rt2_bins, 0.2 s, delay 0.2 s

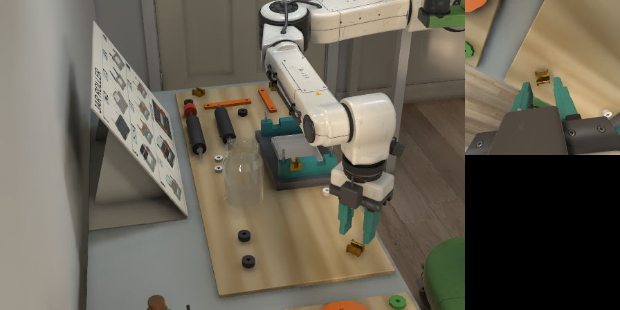R 608 395 58, 0 0 -100, 74 -67 0, 35. Base. Camera 884 1283 796, -6 -84 -54, -100 8 -3

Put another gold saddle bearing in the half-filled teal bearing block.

0 128 128 113 128 128 130 159 128 128 128
